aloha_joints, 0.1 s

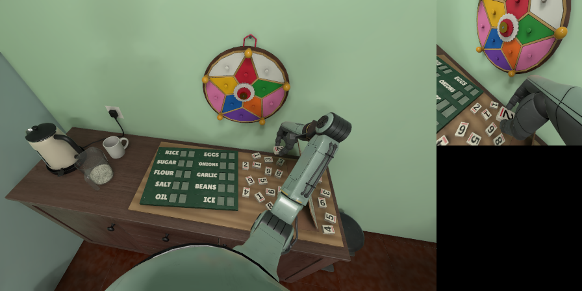R joints 54 35 95 32 -104 -24, 534 -411 227, 4 18 -98, 98 -20 0, 13, tips 19 33 149, 21 77 150, 8 53 76, -13 51 67. Torso joints 674. Base. Head -16 49. Camera 105 -22 832, 63 -19 -75, -28 -96 0
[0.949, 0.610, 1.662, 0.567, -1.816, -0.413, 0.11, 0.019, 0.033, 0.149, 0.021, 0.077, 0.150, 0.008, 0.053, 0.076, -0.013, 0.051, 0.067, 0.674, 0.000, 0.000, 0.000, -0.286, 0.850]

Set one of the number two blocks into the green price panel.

[0.885, 0.560, 1.692, 0.639, -1.867, -0.517, 0.00, 0.021, 0.045, 0.146, 0.023, 0.065, 0.147, 0.008, 0.053, 0.076, -0.013, 0.051, 0.068, 0.674, 0.000, 0.000, 0.000, -0.286, 0.850]
